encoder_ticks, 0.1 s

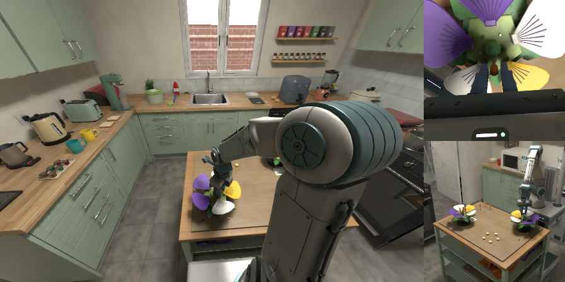R joints 23 8 39 131 -8 42 -30, 396 81 146, 1 0 -100, 78 -62 0, 20. Torso joints 580. Base. Camera 11 145 708, 81 -5 -59, -6 -100 0
2313,2143,2495,3542,1956,2528,1708,20,580,0,0,2048

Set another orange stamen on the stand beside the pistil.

2315,2141,2495,3540,1959,2531,1704,27,580,0,0,2048
